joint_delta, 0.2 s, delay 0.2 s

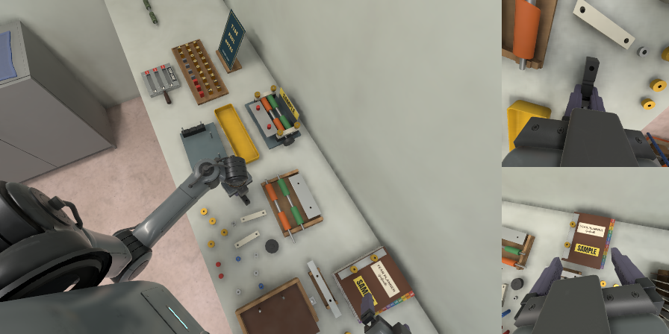R joints -34 -6 23 136 -43 -61 25, 330 -300 202, 57 0 -82, 0 -100 0, 94. L joints -10 3 4 96 -42 -85 -63, 354 234 36, 0 0 -100, -98 20 0, 17. Torso joints 595. Base. Head 42 69. Camera 202 37 902, 27 24 -93, 66 -75 0

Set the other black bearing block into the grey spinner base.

R499500499500502500499500 L500375621624450362416483 B500500500
